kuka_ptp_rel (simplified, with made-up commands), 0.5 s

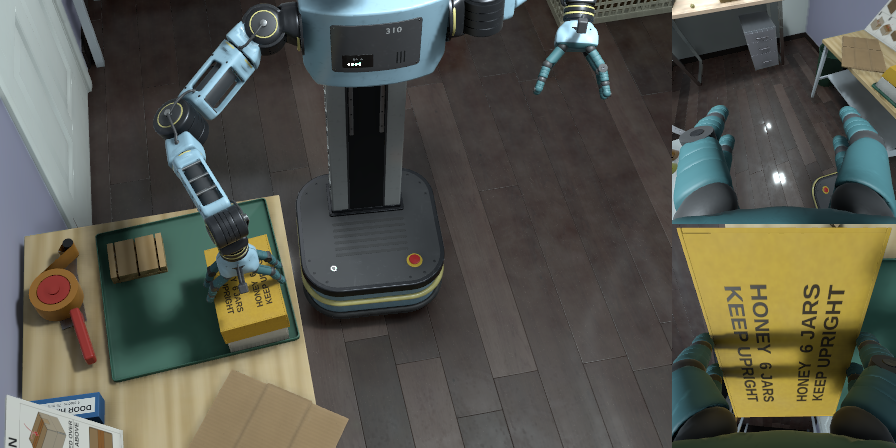R joints 59 50 -52 81 -109 98 -76, 533 -330 900, -1 5 -100, 16 -99 -5, 112, tips 19 -76 124, 19 78 123, -19 78 124, -19 -77 124. L joints 103 134 -60 144 -63 65 -91, 330 368 1185, 80 -18 -57, -25 -97 -4, 112, tips 19 66 131, 19 -66 131, -19 -66 131, -19 66 131. Torso joints 684. Base. Camera 1488 -185 2547, -55 3 -84, 10 99 -3

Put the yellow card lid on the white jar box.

R: PTP_REL {A1 -0.71, A2 -0.24, A3 -1.38, A4 1.30, A5 -2.47, A6 -1.11, A7 1.64}
